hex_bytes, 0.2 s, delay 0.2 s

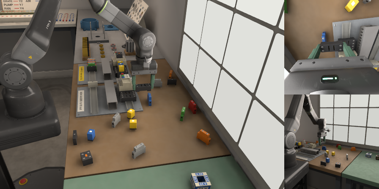R 20 552 937, 1 100 0, -98 1 -18, 71. Base. Camera 1494, 2 54 84, 100 -3 0

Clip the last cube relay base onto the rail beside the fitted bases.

83D8F390E8038007EF720800800800
